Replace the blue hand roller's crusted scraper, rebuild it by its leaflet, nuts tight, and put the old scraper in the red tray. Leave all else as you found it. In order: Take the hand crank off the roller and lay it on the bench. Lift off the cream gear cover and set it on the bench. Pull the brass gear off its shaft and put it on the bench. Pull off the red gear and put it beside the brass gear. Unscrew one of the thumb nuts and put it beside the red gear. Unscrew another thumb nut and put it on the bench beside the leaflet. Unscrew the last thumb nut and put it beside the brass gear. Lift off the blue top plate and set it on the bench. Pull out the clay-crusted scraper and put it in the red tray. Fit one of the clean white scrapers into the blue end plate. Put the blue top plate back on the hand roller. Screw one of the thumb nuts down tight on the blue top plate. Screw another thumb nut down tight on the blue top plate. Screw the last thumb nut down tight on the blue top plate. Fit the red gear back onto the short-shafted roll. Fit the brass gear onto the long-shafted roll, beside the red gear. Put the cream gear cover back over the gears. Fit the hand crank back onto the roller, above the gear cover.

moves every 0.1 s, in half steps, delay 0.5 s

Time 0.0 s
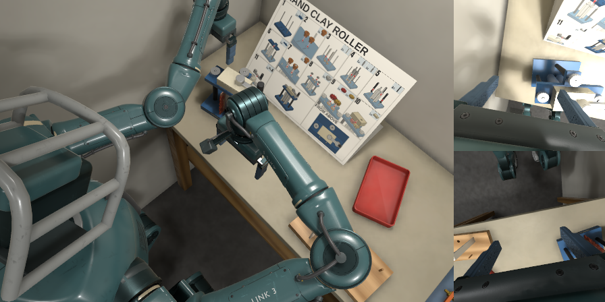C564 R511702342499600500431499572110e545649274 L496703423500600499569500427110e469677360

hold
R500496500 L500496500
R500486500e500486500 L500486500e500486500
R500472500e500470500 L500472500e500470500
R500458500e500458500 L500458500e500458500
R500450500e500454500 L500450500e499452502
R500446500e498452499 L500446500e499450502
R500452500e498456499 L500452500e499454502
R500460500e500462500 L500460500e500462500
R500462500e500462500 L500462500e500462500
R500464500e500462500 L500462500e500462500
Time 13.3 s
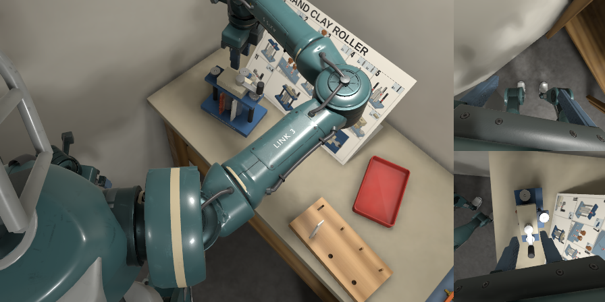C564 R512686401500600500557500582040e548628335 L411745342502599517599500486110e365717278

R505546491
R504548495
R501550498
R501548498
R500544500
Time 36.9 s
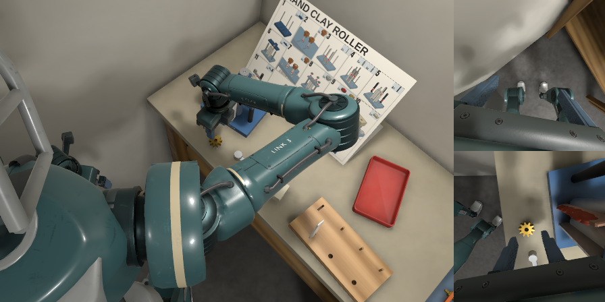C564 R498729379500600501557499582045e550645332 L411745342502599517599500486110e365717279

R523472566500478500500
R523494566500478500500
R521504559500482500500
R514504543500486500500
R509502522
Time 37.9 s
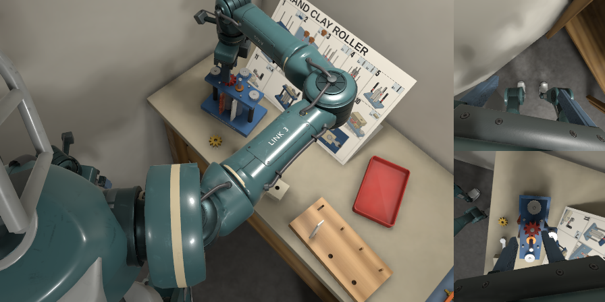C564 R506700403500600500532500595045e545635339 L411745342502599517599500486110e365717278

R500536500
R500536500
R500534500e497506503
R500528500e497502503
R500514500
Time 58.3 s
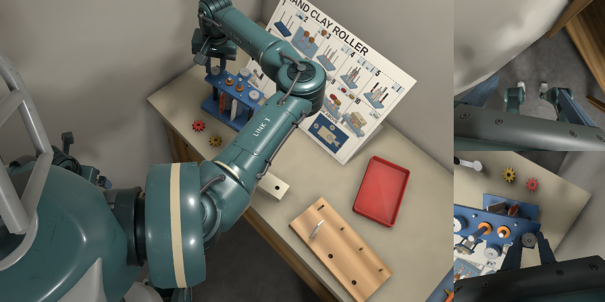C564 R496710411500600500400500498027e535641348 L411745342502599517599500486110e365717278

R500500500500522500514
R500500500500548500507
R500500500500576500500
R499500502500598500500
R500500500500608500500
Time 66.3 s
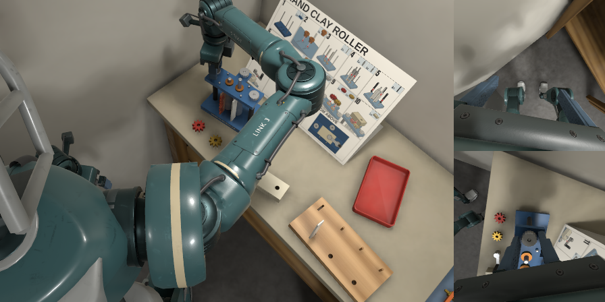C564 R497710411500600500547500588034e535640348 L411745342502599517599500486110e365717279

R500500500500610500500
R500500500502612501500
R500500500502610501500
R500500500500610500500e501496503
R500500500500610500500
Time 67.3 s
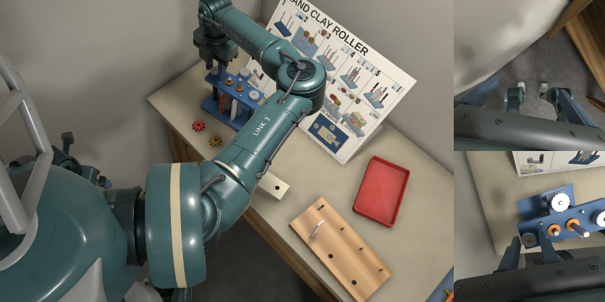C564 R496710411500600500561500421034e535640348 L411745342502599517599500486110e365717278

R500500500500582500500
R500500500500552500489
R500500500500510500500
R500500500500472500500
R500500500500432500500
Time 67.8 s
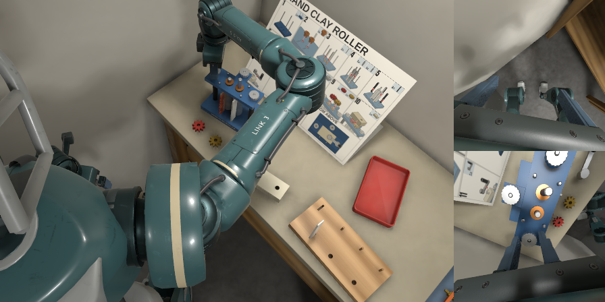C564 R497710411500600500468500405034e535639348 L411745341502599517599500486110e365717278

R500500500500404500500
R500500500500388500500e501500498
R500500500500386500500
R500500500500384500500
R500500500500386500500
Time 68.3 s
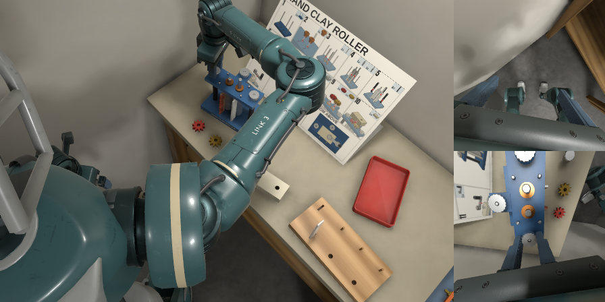C564 R497710411500600500461500408026e535639348 L411745342502599517599500486110e365717278

R500500500498386499500
R501500498498384499500e501498503
R501500498500384500500
R501500498500386500500
R501500498500386500500
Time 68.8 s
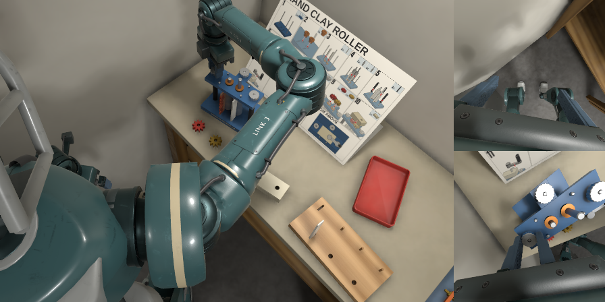C564 R497710411500600501565501424026e535640348 L411745342502599517599500486110e365717278

R501500498500386500500
R501500498498386499500e499496502
R501500498498386499500
R501500498500384500500
R501500498500384500500
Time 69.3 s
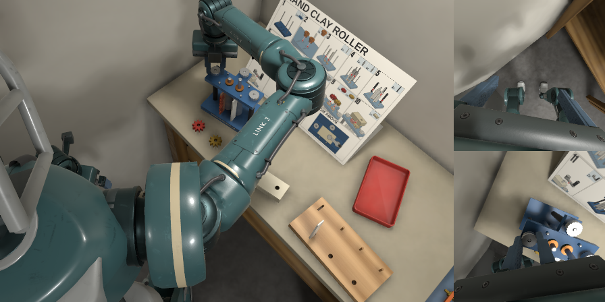C564 R496710411500600500600500507026e535640348 L411745342502599517599500486110e365717278

R501500498500384500500
R501500498498386499500
R501500498499386497500
R500500500500386500500e499494502
R500500500500386500500
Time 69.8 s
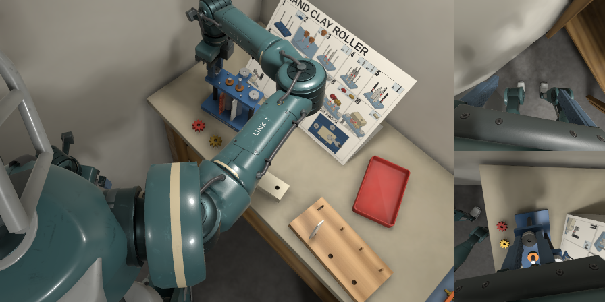C564 R496710411500600501545500589026e535640347 L411745342502599517599500486110e365717278

R500500500500386500500
R500500500498384499500
R500500500498384499500
R500500500500386500500
R500500500500392500500
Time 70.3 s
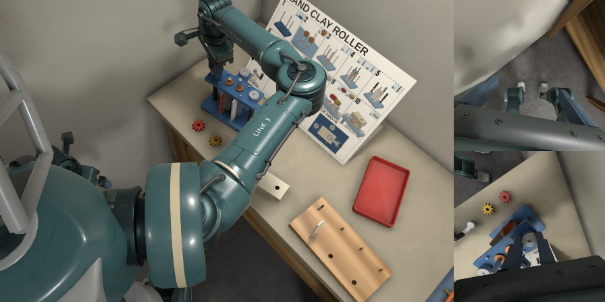C564 R496710411500600501438499579026e535640347 L411745341502599517599500486110e365717278

R500500500500430500500
hold
hold
hold
R500500500500522500514
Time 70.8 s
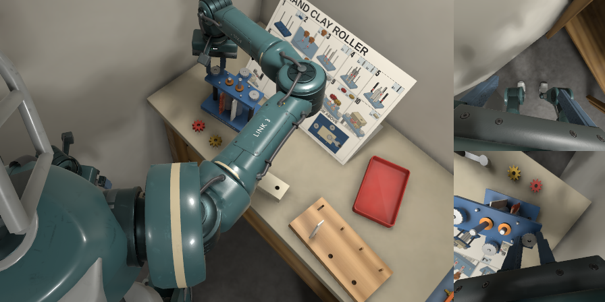C564 R496710411500600500401500489026e536642347 L411745342502599517599500486110e365717278

R500500500500550500508
R500500500500580500500e500496500
R500500500500600500500
R500500500500610500500
R500500500500614500500
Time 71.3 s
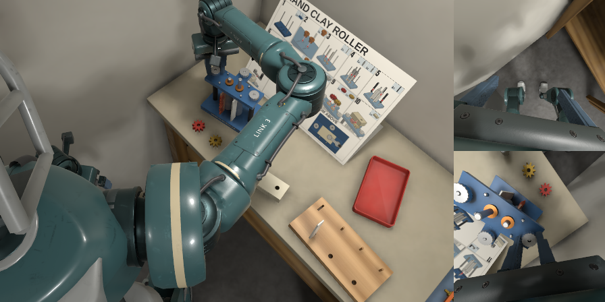C564 R496710411500600500402500482031e536642347 L411745342502599517599500486110e365717278

R500500500500614500500e499492502
R500500500500614500500
R499498502503614499500
R500500500500614500500
R500500500500614500500
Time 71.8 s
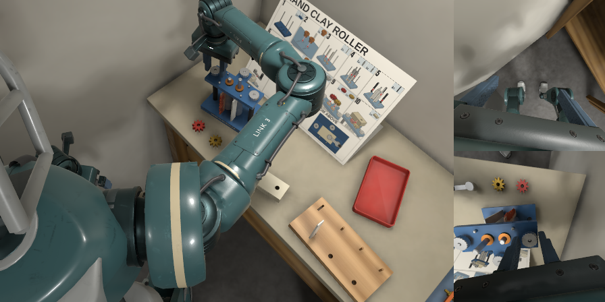C564 R496710411500600500423500564034e535641347 L411745342502599517599500486110e365717278

R501502498500614500500
R500500500500612500500
R500500500500614500500
R500500500500614500500e499494502
R500502500501614498500
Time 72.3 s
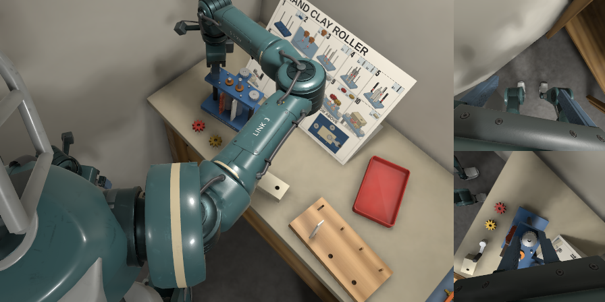C564 R497710411500600500515500599034e535641348 L411745342502599517599500486110e365717278

R500500500503612499500
R500500500502614501500
R500498500500614500500
R500500500500614500500
R500500500500614500500e499494502
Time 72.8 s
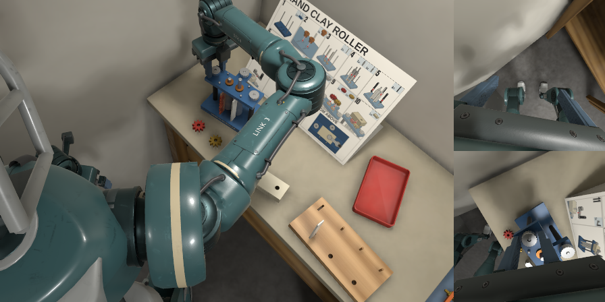C564 R497710411500600500592500539034e535640348 L411745342502599517599500486110e365717278

R500500500500608500500
R500500500500584500500
R500502500500552500489
R500500500500512500500
R500498500500474500500
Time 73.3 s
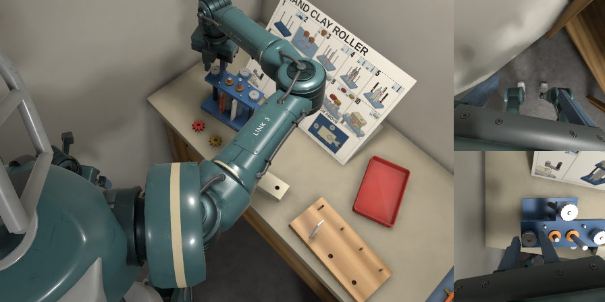C564 R497710411500600500581500441034e535640348 L411745342502599517599500486110e365717278

R500500500500436500500
R500500500500408500500
R500500500500394500494
R501500498500390500500e500496500 Le500502500
R501500498500390500500
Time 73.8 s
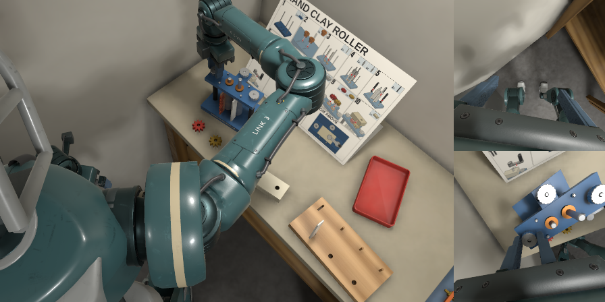C564 R497710411500600500553500416028e535640348 L411745342502599517599500486110e365716278

R501498498498392499500
R501498498498392499500
R500498500500392500500
R500498500500392500500
R501498498500390500500
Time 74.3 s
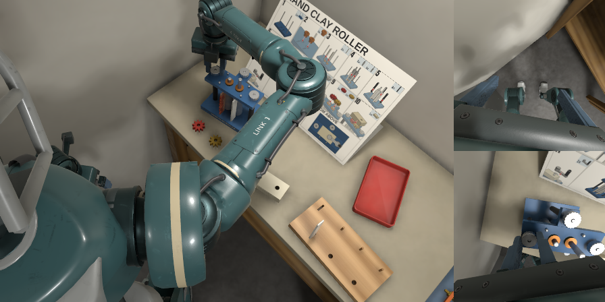C564 R496710411500600501599500485028e535640348 L411745342502599517599500486110e365717278

R501498498500390500500
R501498498500392500500e499496502
R500498500500392500500
R500498500500392500500
R500498500500390500500
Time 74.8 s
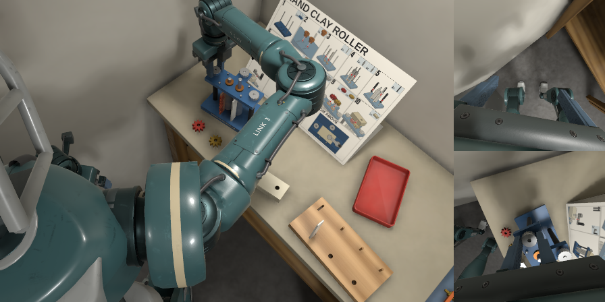C564 R496710411500600500560500580028e535641347 L411745342502599517599500486110e365717278

R500498500500390500500
R500498500501392498500
R500498500501392498500
R500498500500390500500
R500498500498390499500e500494500
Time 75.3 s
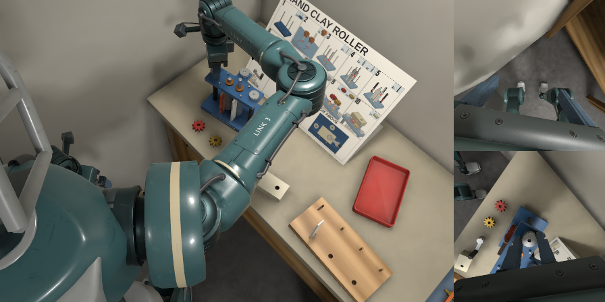C564 R496710411500600500477500597028e535641347 L411745342502599517599500486110e365716278

R501500498498392499500
R500500500500400500500
R500500500500434500500
R500500500
hold
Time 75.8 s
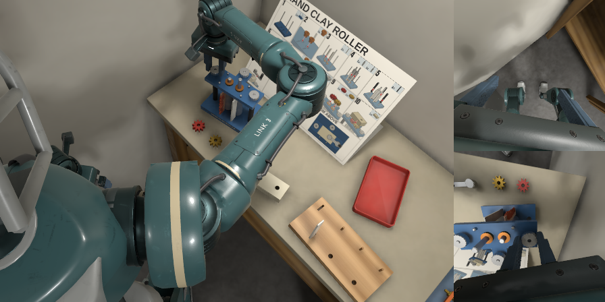C564 R497709411500600500403500525028e536641347 L411745341502599517599500486110e365717278

hold
R500496500
hold
R500496500
hold
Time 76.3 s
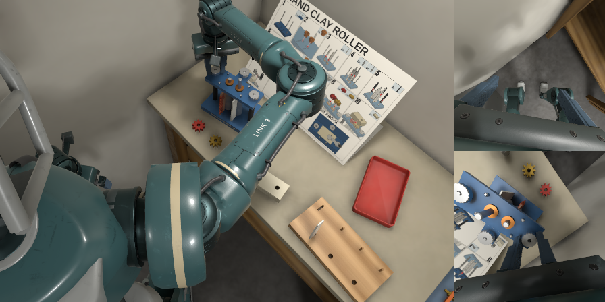C564 R497709411500600500403500477028e536641347 L411745342502599517599500486110e365717279

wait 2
R500494500
R500488500
R500480500
R500478500
R500484500
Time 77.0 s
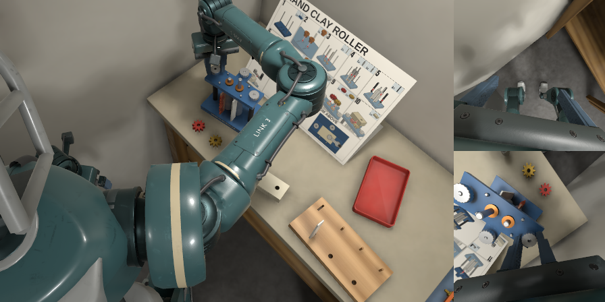C564 R496709411500600500403500477028e536641347 L411745342502599517599500486110e365717279

hold
hold
hold
R497480497500508500500
R491464495500518500500
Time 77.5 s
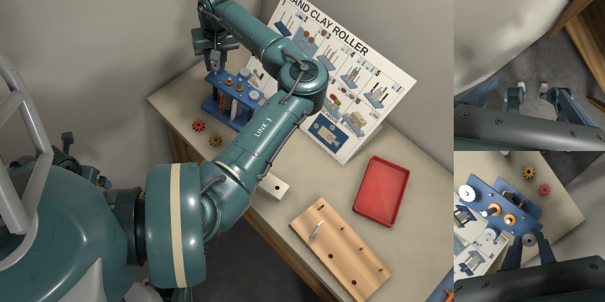C564 R496705411500600500403500477028e536640347 L411745342502599517599500486110e365717279

R482468491500534500500
R472490488500548500500
R464512483500568500500
R457530478500586500500e491504507
R453552477500598500500e488510509
R452572479500600500500
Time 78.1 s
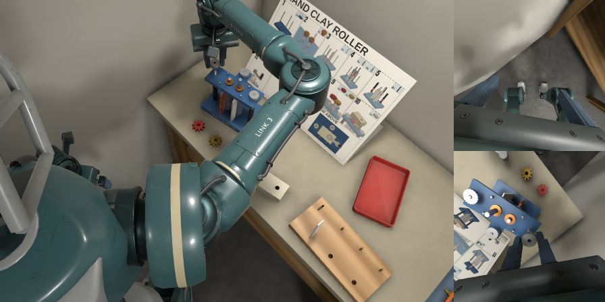C564 R496701411500600500401500483028e536638347 L411745342502599517599500486110e365717279

R456592480500596500500
R462600482502590501500
R466604483502586501500
R467602484502580501500
R474592489502562501500
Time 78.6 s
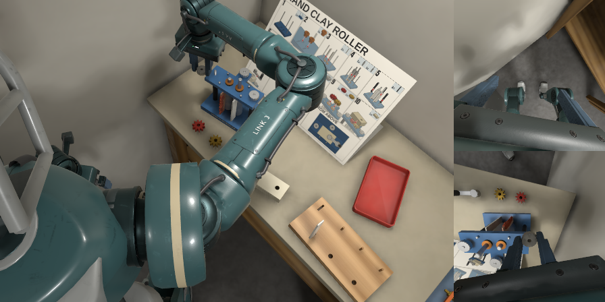C564 R486705406500600500411500546028e534638348 L411745342502599517599500486110e365717278

R484576492502542501500
R492554497500522500500
R498536499500508500500
R500522500
R500514500
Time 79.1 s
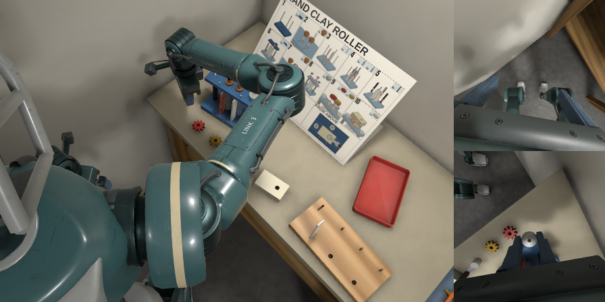C564 R475734400500600500477500597028e526653352 L411745342502599517599500486110e365717279

hold
R500502500
hold
hold
R500502500500500500514
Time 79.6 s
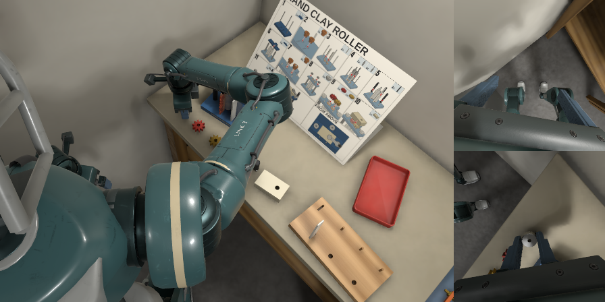C564 R474745400500600500491500600028e524658353 L411745342502599517599500486110e365717279

R500502500500500500512
hold
hold
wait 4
R500486500500502500500
R503464499500504500500
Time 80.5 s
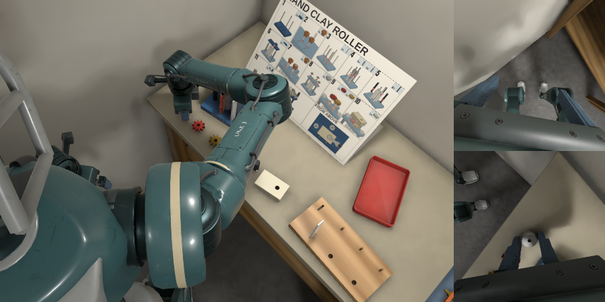C564 R474746400500600500491500600040e523658353 L411745342502599517599500486110e365717278

R507436498500516500500
R516414497500532500500e531454490
R522400497500550500495e534448487
R527398495500562500500e539448480
R532404493500574500500e538454477
R537418492500586500500
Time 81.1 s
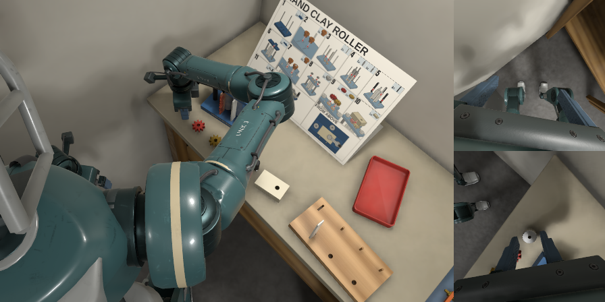C564 R475739400500600500496500600040e526654352 L411745342502599517599500486110e365717278

R541434493500594500500
R541450491499596502500
R543462492500598500500
R543472492500598500500
R541476493500596500500e524484475
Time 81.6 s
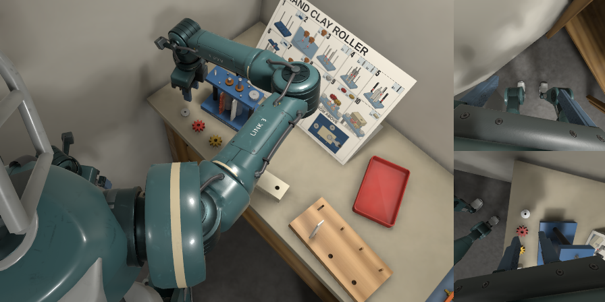C564 R482714398500600501553499585035e536642347 L411745341502599517599500486110e365717278

R543480492500596500500
R543482492498598499500
R543486492497598501500
R541486493500596500500
R541488493500596500500
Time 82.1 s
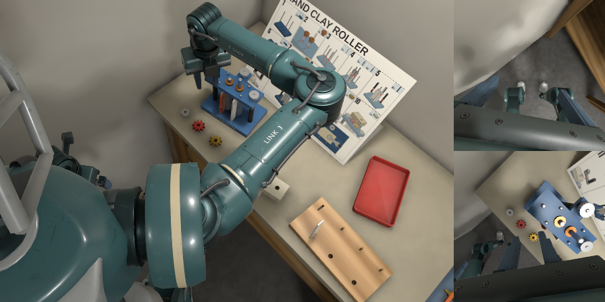C564 R492704397500600501598500522035e542639342 L411745342502599517599500486110e365717278

R541490491500598500500
R543494492500598500500e518492474
R543496492500598500500
R543498494500596500500
R543502492500596500500
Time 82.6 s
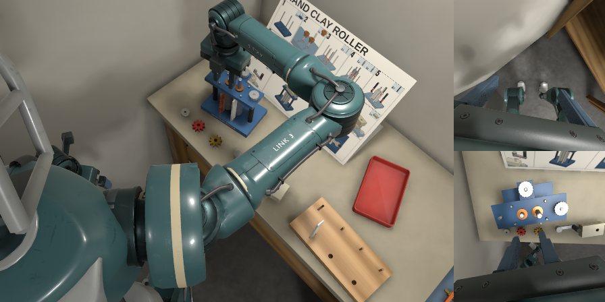C564 R505700395500600500574500432035e549637334 L411745342502599517599500486110e365717278

R543506492500596500500
R536506494500586500500
R527506495500566500500
R518504498498542499500
R509502499
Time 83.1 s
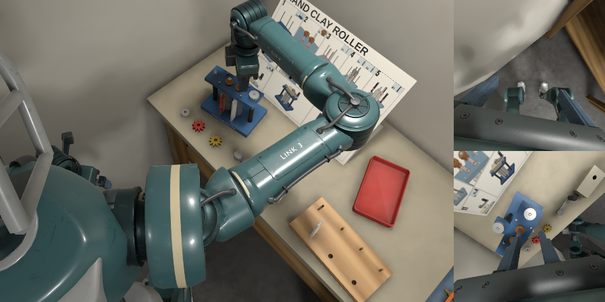C564 R515699393500600500504500400035e553637329 L411745342502599517599500486110e365717278

R500502500500504500500
hold
R500500500
R500506500500504500500
R500518500500514500500
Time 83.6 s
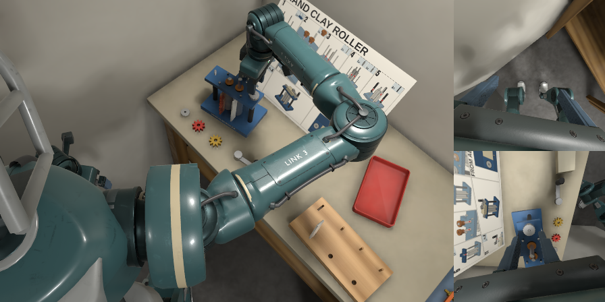C564 R523700392500600500446500416035e556638324 L411745342502599517599500486110e365717278

R500530500500518500500
R500536500500512500500
R500538500
R500534500
R500524500
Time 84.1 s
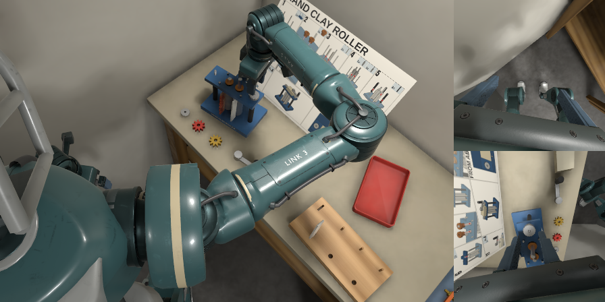C564 R522702392500600500443500418035e556638324 L411745342502599517599500486110e365717278

hold
hold
R500500500500500500489
hold
hold
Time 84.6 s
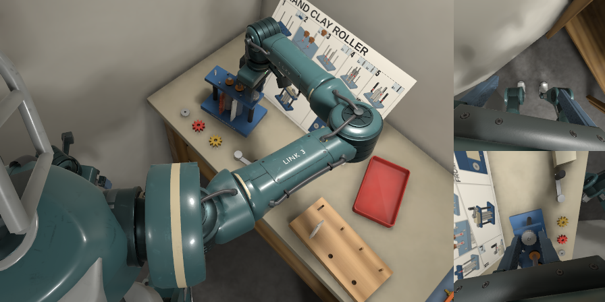C564 R522710392500600500438500421035e555641325 L411745342502599517599500486110e365717278

hold
hold
R500500500500500500494
hold
hold
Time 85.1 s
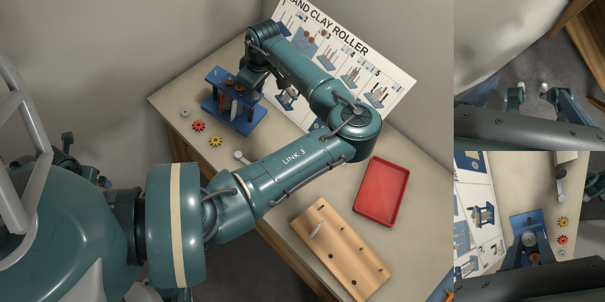C564 R522710392500600500438500421028e555641325 L411745342502599517599500486110e365717278

R500500500500484500500e501494503
R500500500500464500500
R500500500500430500500
R500500500500402500500
R502500501500388500500
R502500501500386500500e501496503
R502500501500386500500
R502500501500386500500
R501500503500386500500
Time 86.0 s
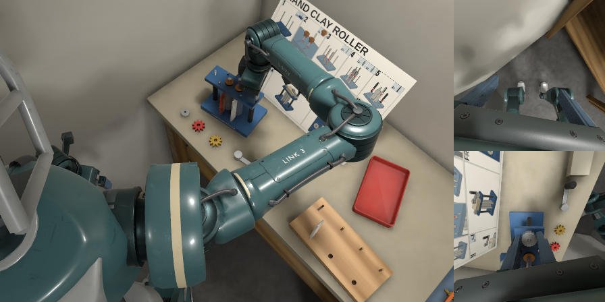C564 R522710392500600500470500405028e555640325 L411745342502599517599500486110e365717278

R501500503500386500500
R501500503501386498500
R501500503503386499500e500494500 Le499500502
R501500503502384501500
R499500502500384500500
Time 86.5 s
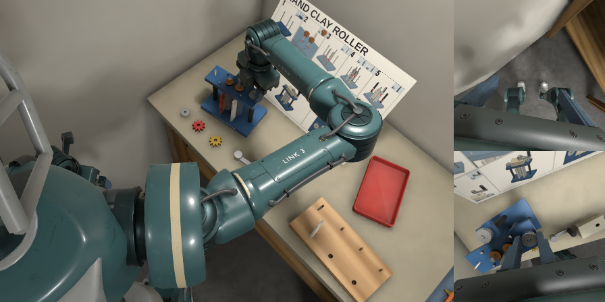C564 R522710392500600500566500425028e555640325 L411745341502599517599500486110e365717278

R499500502500386500500
R499500502500386500500
R499500502500386500500
R499500502500384500500e499496502
R499500502500384500500
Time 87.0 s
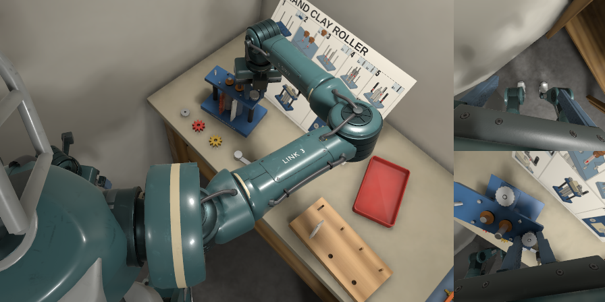C564 R522710392500600500598500518028e555640325 L411745341502599517599500486110e365717279

R499500502500386500500
R499500502500386500500
R497500501500386500500
R497500501500384500500e499496502 Le500502500
R498500499500384500500
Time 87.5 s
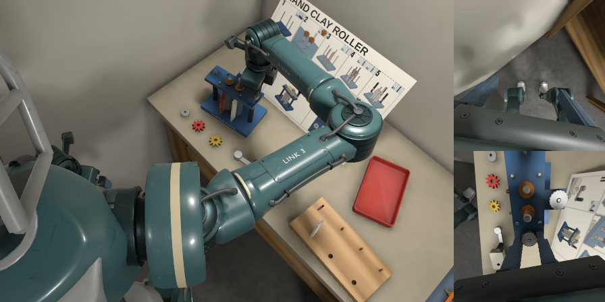C564 R523710392500600500525500597028e555640325 L411744342502599517599500486110e365716278

R498500499498386499500
R498500499498386499500
R498500499498384499500
R500500500498392499500
R500500500500432500500
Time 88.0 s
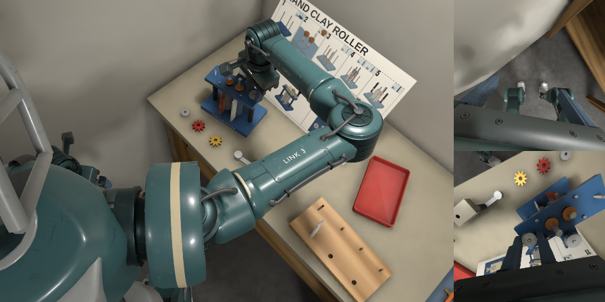C564 R523710392500600501429500571028e555640325 L411745341502599517599500486110e365717278

R500500500500474500500
hold
hold
R500500500500522500514e499492502 Le500502500
R500500500500548500506
